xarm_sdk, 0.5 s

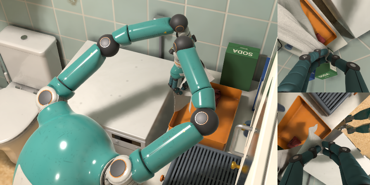R 497 -96 1112, 0 0 -100, -96 28 0, 0, tips 0 -14 144, 12 1 145, -12 3 144. L 672 -14 1116, 32 -14 -94, 38 92 -1, 0, tips 0 15 143, 12 3 145, -12 2 144. Base. Camera -292 -765 2181, 45 53 -72, 74 -67 -3
right.set_servo_cartesian([497.3, -95.9, 1112.3, 179.8, 0.1, -106.3])
right.set_gripper_position(0)
right.move_thumb(0.0, -14.3, 144.1)
right.move_index(11.5, 1.2, 145.2)
right.move_middle(-11.5, 2.8, 144.3)
left.set_servo_cartesian([672.1, -13.8, 1116.4, -179.6, 20.7, 157.6])
left.set_gripper_position(0)
left.move_thumb(0.0, 15.2, 142.9)
left.move_index(11.5, 2.6, 145.0)
left.move_middle(-11.5, 2.4, 143.8)
base.move(0.0, 0.0, 0.0)

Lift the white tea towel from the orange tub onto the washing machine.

right.set_servo_cartesian([490.4, -88.6, 1111.3, 179.8, 0.1, -104.8])
right.move_thumb(0.0, 12.7, 129.1)
right.move_index(11.5, -19.4, 132.9)
right.move_middle(-11.5, -15.7, 133.8)
left.set_servo_cartesian([669.4, -2.2, 1115.3, -180.9, 19.1, 155.2])
left.set_gripper_position(2)
left.move_thumb(0.0, -8.3, 130.2)
left.move_index(11.5, 22.2, 132.2)
left.move_middle(-11.5, 20.0, 133.0)
base.move(0.0, -0.1, 0.0)
